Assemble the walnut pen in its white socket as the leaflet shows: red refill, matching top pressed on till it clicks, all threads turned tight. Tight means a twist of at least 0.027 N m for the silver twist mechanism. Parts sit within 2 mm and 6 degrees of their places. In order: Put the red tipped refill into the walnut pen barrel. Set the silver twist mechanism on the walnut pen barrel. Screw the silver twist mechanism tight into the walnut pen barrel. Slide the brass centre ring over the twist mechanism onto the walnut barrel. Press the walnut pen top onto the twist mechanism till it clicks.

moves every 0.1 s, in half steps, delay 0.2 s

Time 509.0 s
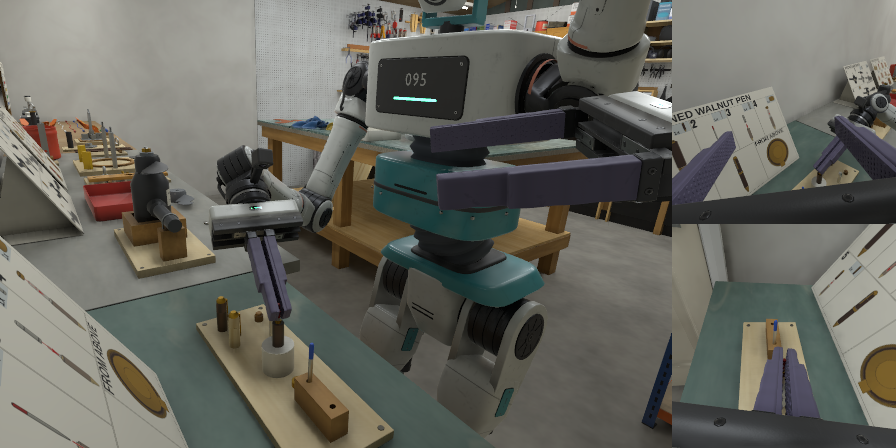C519 R485571365533555423408500460005e489569478 L521514335403518519517486598128e569439358

hold
hold
hold
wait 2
R499500502502498501500
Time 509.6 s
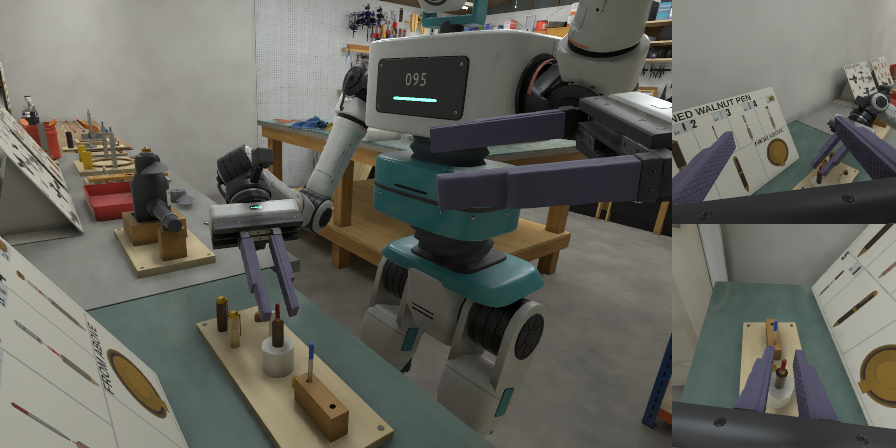C519 R485570365533555423408500460026e489569478 L521514335403518519517486598128e569439358

R497498507503494505500
R495494514506488509500
R493490522509482512500
R492488529512478518500
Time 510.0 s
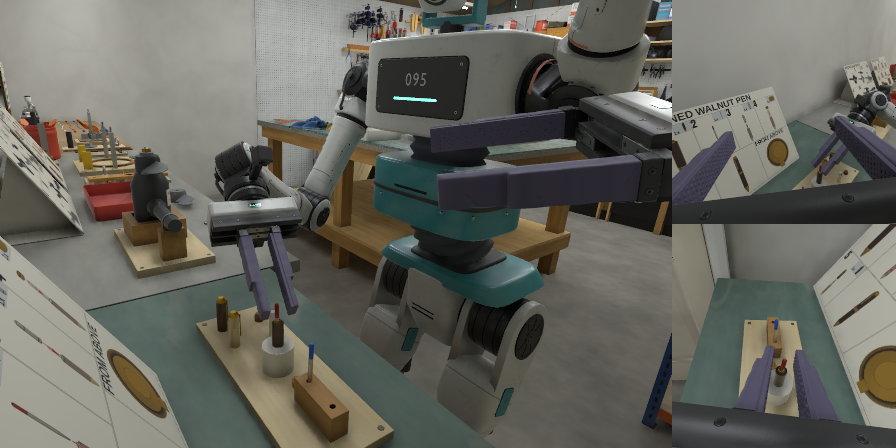C519 R485570366534557425410499457026e487568478 L521514335403518519517486598128e569439358

R491488531513476520500
R492490529513474520500
R492498527513474520500
R493502524513474522500
